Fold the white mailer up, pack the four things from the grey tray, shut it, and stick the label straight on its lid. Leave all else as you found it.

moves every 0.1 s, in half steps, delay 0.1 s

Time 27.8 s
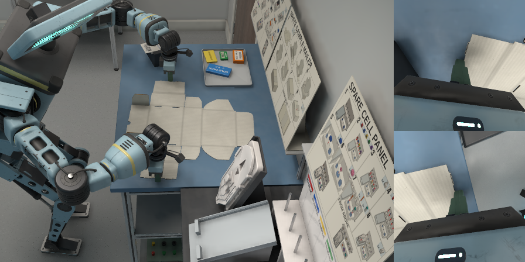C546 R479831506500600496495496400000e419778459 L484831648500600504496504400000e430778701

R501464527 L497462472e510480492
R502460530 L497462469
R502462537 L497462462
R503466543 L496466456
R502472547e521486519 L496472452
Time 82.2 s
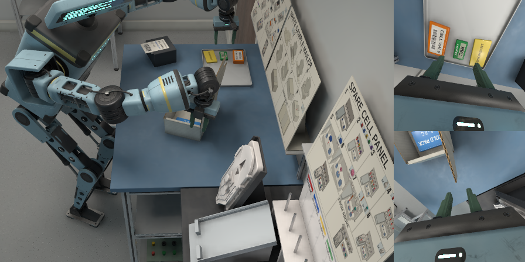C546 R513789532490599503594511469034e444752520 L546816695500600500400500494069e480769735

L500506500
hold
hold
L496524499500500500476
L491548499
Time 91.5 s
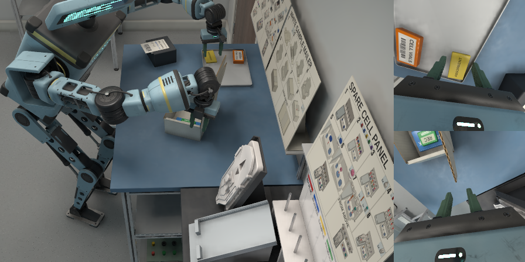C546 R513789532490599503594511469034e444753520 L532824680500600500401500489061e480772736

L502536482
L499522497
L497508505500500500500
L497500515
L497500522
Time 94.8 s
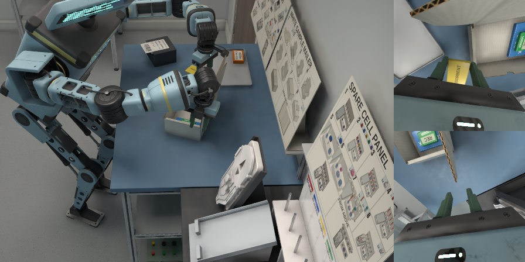C546 R513789532490599503594511469034e444752520 L519804617500600501442501418052e498763686

L479508395500458500500
L485520425498470499500e492502432
L493524457498482499500e493504467
L498514482498492499500
L500506493
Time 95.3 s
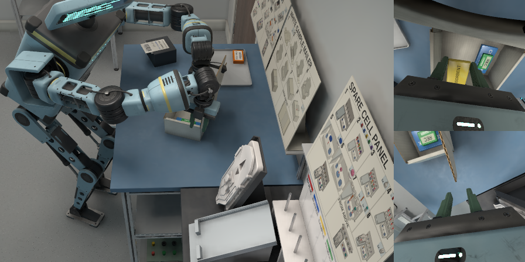C546 R513789532490599503594511469034e444752520 L515808595500600501468501405052e497764669

hold
hold
hold
L499530502
L499562502
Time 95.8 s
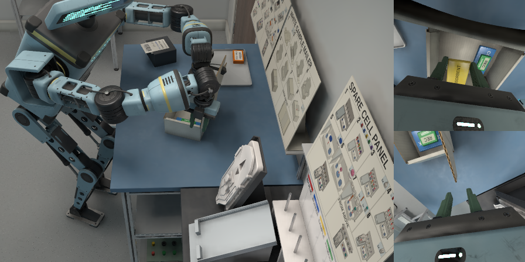C546 R513789532490599503594511469034e444752520 L515811595500600501469501405052e497765669

L499578502
L500574500
L500562500
L500544500
L501532503
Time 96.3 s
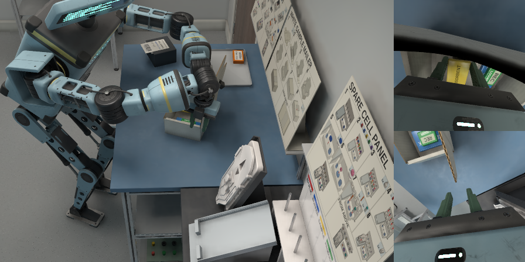C546 R513789532490599503594511469034e444752520 L515828595500600501469501405052e496775670

L502522501e499506504
L500512500e501498498
hold
hold
L500502500500498500534
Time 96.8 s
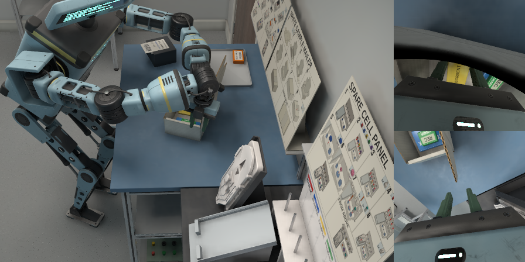C546 R513789532490599503594511469034e444752520 L515831595500600501469501405052e496775670

L500494500
L500464500
L498426499
L500398500
L501392510
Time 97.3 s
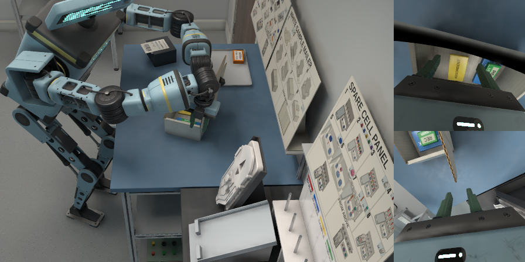C546 R513789532490599503594511469034e444752520 L515817595500600500470500405086e497769670

L508414549500496500500e506454545
L515448592501492503500e508472585
L525478618501490503500e506492603
L533494623500490500500e499504610
L542502622500490500500e492506605
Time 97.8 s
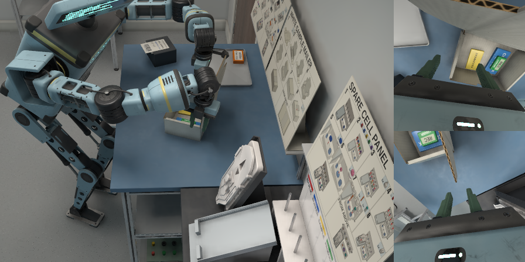C546 R513789532490599503594511469034e444752520 L520804619500600500476500403086e498763691

L549500617502490501500e487502592
L557500613502490501500e484502578
L565498608500490500500e483500565
L569500609500490500500e483500558
L570500607500490500500e482500548
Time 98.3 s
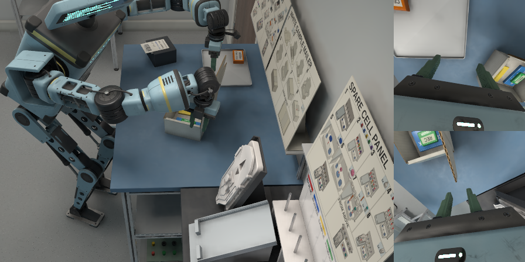C546 R513789532490599503594511469034e444752520 L536804649500600500485500401086e493763712

L570502607503488499500e484502538
L571498605501488498500e488494528
L571504605502490501500e491498518
L573500604501490498500e498492506
L564520595501490498500
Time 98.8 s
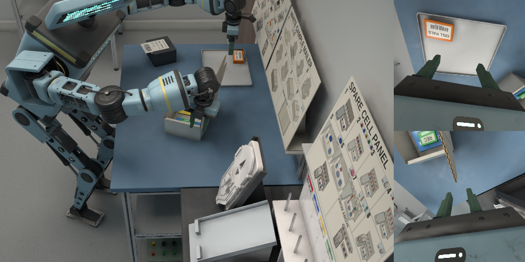C546 R513789532490599503594511469034e444752520 L555804679499600500495500400086e490763718

L555538580501492498500
L534554547
L513562516
L502546501
L500520500
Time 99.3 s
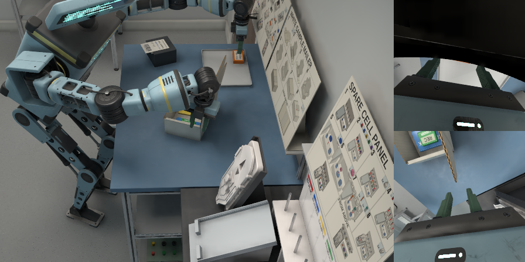C546 R513789532490599503594511469034e444752520 L562817690499600500499500400086e491768718

L500506500
hold
hold
hold
L504524498500500500510
L505546496500502500500
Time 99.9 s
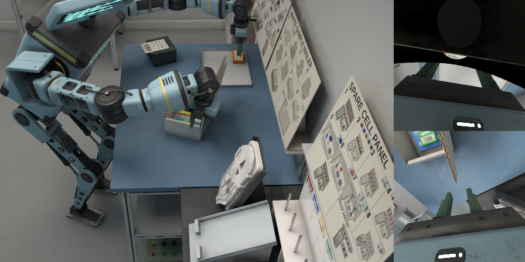C546 R513789532490599503594511469034e444752520 L562818690500600500499500400086e491769718

L504552498
L503544499
L500534500
L498522499
L500512500
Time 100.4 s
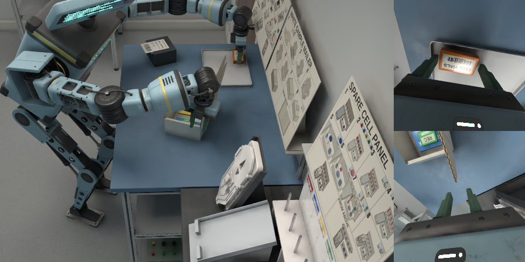C546 R513789532490599503594511469034e444752520 L563829690500600500498500400096e491774717

L500504500
hold
hold
L500500500500500500483
hold
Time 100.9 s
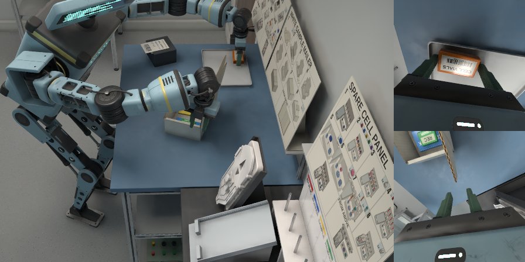C546 R513789532490599503594511469034e444752520 L563831690500600500498500400086e491774717

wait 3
L500500500500500500492
L500494500
L500464500e502478501
L501428498e503464499
L496400495e503454499
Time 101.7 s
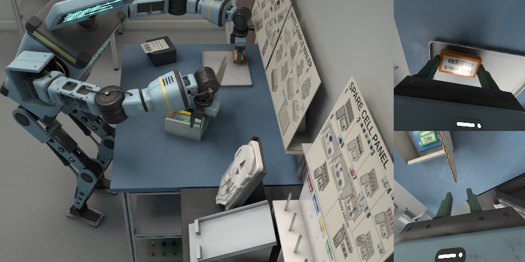C546 R513789532490599503594511469034e444752520 L563825690500600500498500400084e491770717

L488392485
L467414452500504500500
L444450415500508500500
L430480396502510501500
L425496392501510503500e506498487
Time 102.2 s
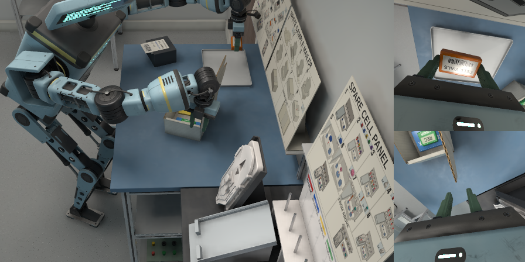C546 R513789532490599503594511469034e444752520 L554804676501600501494501400084e491764718

L425502390499510502500e508498481
L424502387497512501500e512504472
L422502386499512502500e516504458
L424502387499510502500e517502449
L429500387499510502500e517500439
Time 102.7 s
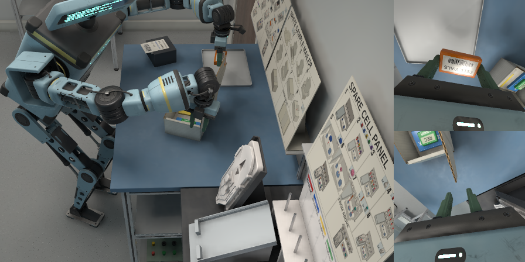C546 R513789532490599503594511469034e444752520 L534804646500600501484501401084e494764709

L430502386499510502500e516500429
L431502384499510502500e515498416
L435502385500510500500e512498407
L442500382500512500500e505496402
L447504385499510502500e500500399
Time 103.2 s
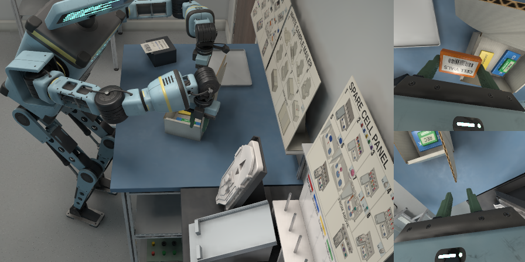C546 R513789532490599503594511469034e444752520 L516804615500600501474501403084e498763685

L460512408497508501500e496504423
L475524440498506499500
L488518471
L493512488
hold
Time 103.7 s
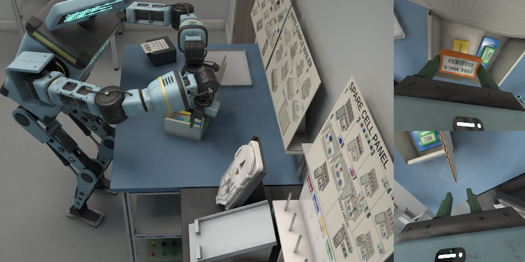C546 R513789532490599503594511469034e444752520 L508808597500600500469500405084e497765672

hold
hold
L501526503
L499556504
L498572503
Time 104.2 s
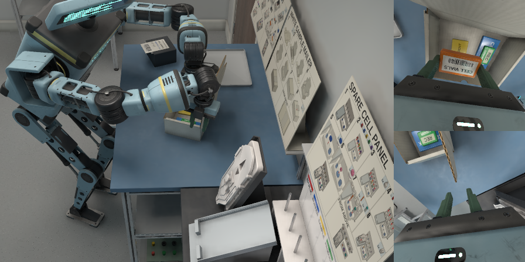C546 R513789532490599503594511469034e444752520 L508812597500600500469500405084e497768673

L500568500
L500556500
L500538500e499512502
L500526500
L500520500
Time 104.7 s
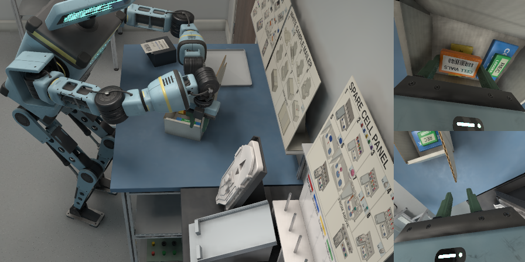C546 R513789532490599503594511469034e444752520 L508827597500600500469500405084e497774673

hold
hold
L500502500500500500514
L500494500500500500512
L500464500
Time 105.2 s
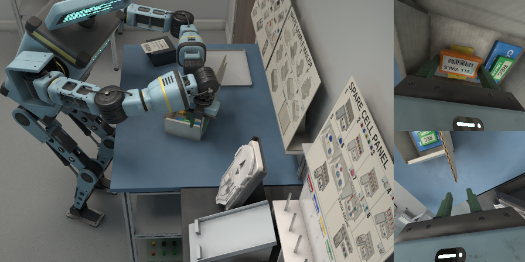C546 R513790532490599503594511469034e444752520 L508829597500600501469501405098e497775673

L500430500
L501404503500502500500
L504394512500508500500
L517414547502526501500e503452538
L530442585502546501500
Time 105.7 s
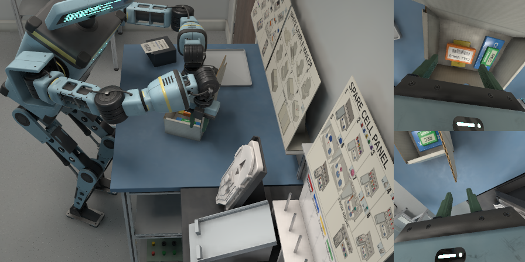C546 R513789532490599503594511469034e444752520 L509807599500600500464500407096e498763677

L538464605500556500500
L540476609500560500500
L541480597502562501500
L543480584502564501500e491488564
L543478565502564501500e489472548
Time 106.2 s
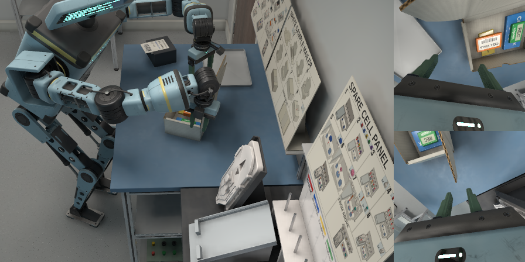C546 R513789532490599503594511469034e444752520 L519798626500600500421500439096e496761699

L544476549500564500500e491470532
L545478533500562500500e496480509
L548482518502562501500
L555484496501562506500
L560484478502560508500
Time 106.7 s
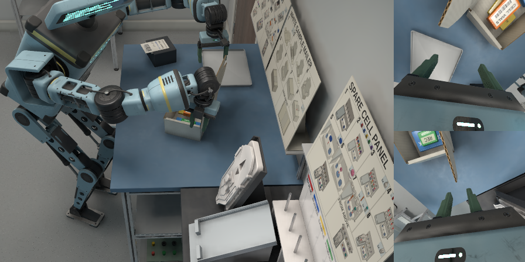C546 R513789532490599503594511469034e444752520 L532793636498600500400498493096e496756699

L559488465503552509500
L549494463502542508500
L529498474501526506500
L515498488502510501500
L505498496500502500500
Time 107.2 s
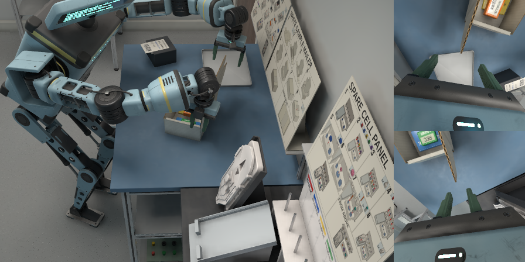C546 R513789532490599503594511469034e444752520 L544790629490599503405489530096e497754681

L501500498
hold
hold
hold
L500500500500500500460
L500500500500500500460
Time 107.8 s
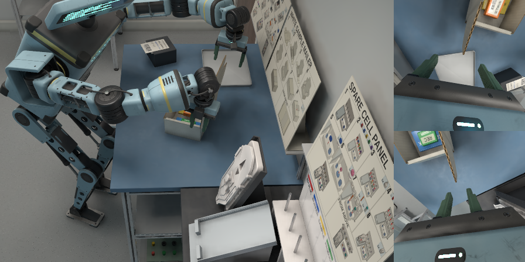C546 R513789532490599503594511469034e444752520 L544790629490599503405490530095e497754681

L500500500500500500460
L500500500500500500461
hold
hold
hold
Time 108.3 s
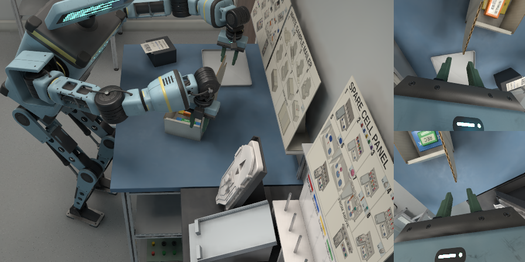C546 R513789532490599503594511469034e444752520 L544790629490599503405490531034e497754681

hold
R503500509 L496500492
R508500524 L491500477
R510500536 L488500468
R511498538500498500500 L486500464
R512498537 L484500466
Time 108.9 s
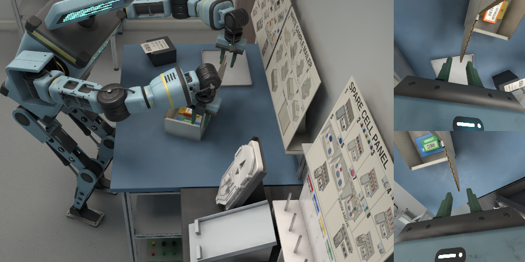C546 R515789539490599503595511469034e446752524 L542790623490599503405490530034e497754677

R512498537 L486500467
R508500527 L491500474
R504500512
hold
hold
